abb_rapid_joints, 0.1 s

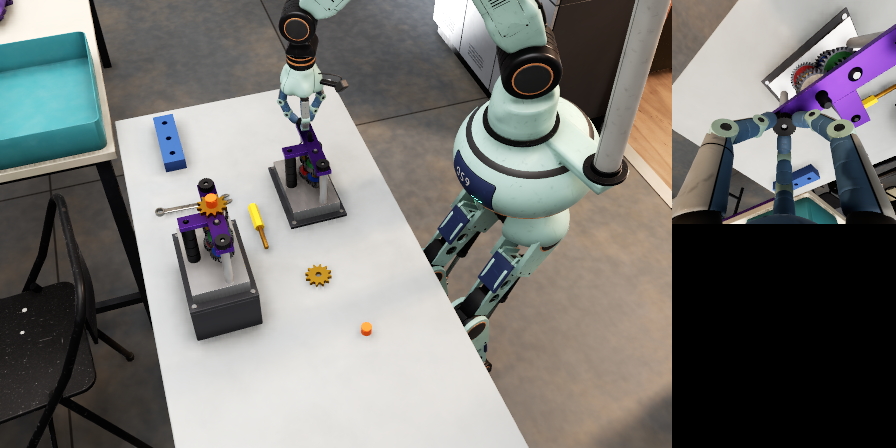R joints 31 20 111 6 42 -46, 374 -234 154, 0 0 -100, 98 18 0, 21, tips 0 -18 146, 16 10 146, -16 9 146. Torso joints 275. Base. Camera 899 843 1147, -33 -58 -75, -87 49 1
MoveAbsJ [31.4,20.1,111.1,6.3,42.2,-46.4], vmax, fine, tool0;
g_MoveTo 20.9;
Set_thumb [0.0,-18.1,146.0];
Set_index [16.2,9.6,146.3];
Set_middle [-15.8,9.4,146.2];
Set_torso [274.8];
Set_base [0.0,0.0,0.0];

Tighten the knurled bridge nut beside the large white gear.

MoveAbsJ [31.4,20.0,111.1,6.2,42.3,-37.3], vmax, fine, tool0;
g_MoveTo 6.2;
Set_thumb [0.0,-0.3,136.6];
Set_index [-7.8,-4.1,130.8];
Set_middle [8.6,-4.0,130.8];
Set_base [-0.1,0.0,0.0];
